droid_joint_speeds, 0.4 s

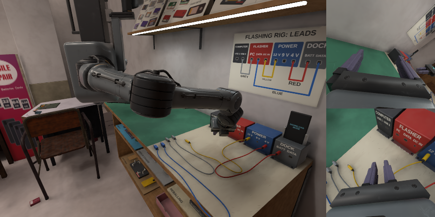R joints 87 55 -101 90 -43 28 -128, 559 -210 87, 12 68 -73, 99 -17 0, 20. L joints -42 18 5 136 -4 -7 -135, 410 258 104, 98 -19 -7, -13 -87 47, 94. Torso joints 405. Base. Camera 256 -880 478, 6 93 -36, 100 -8 -3

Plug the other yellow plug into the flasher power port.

[0.12, -0.05, -0.18, 0.05, -0.24, 0.33, -0.58, 0.81, 0.00, 0.00, 0.00, 0.00, 0.00, 0.00, 0.00, 0.00, 0.000, 0.000, 0.000, 0.000]
